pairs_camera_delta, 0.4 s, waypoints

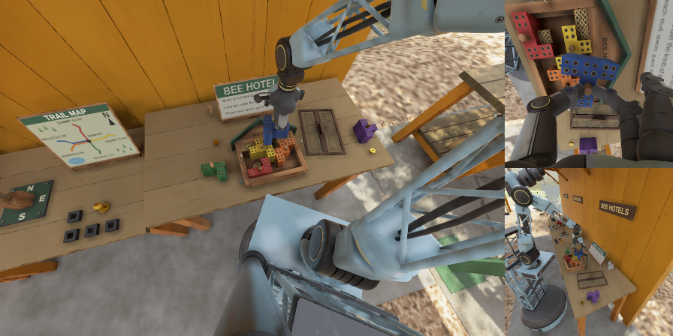R 102 -191 686, -3 35 94, -10 -93 35, 9, tips 0 -19 174, 30 97 176, 0 14 176, -30 94 176. Base. Camera 759, 0 -42 -91

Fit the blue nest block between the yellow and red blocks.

position x=-78 y=+77 z=-25 rotation rx=-0.6 ry=-6.1 rz=-11.9 grip=-9 thumb thumb_x=+0 thumb_y=+22 thumb_z=-10 index index_x=+0 index_y=+0 index_z=+0 middle middle_x=+0 middle_y=-32 middle_z=-17 ring ring_x=+0 ring_y=+0 ring_z=+0 | base forward=+0 left=+0 turn_left=+0.0
